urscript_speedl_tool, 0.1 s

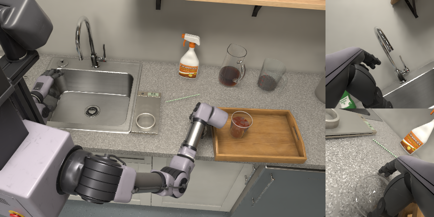R 208 1059 782, -1 100 0, -29 -1 96, 96, tips 15 -12 123, 26 105 124, 5 106 125, -11 40 67, -27 38 60. L -439 928 902, 25 71 66, -8 70 -71, 96, tips 15 12 123, 26 -105 124, 5 -106 125, -16 -106 122, -40 -102 103. Base. Camera 1083, 3 77 64, 100 -4 0

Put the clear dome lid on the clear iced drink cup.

speedl(in_tool([-0.001, -0.001, 0.047, 0.00, 0.00, 0.00]), a=5) # right
rq_move(0) # right
set_thumb([0.000, 0.000, 0.000]) # right
set_index([0.000, 0.000, 0.000]) # right
set_middle([0.000, 0.000, 0.000]) # right
set_ring([0.000, 0.000, 0.000]) # right
set_little([0.000, 0.000, 0.000]) # right
speedl(in_tool([0.000, 0.000, 0.000, 0.00, 0.00, 0.00]), a=5) # left
rq_move(0) # left
set_thumb([0.000, 0.000, 0.000]) # left
set_index([0.000, 0.000, 0.000]) # left
set_middle([0.000, 0.000, 0.000]) # left
set_ring([0.000, 0.000, 0.000]) # left
set_little([0.000, 0.000, 0.000]) # left
set_base([0.000, 0.000, 0.00])
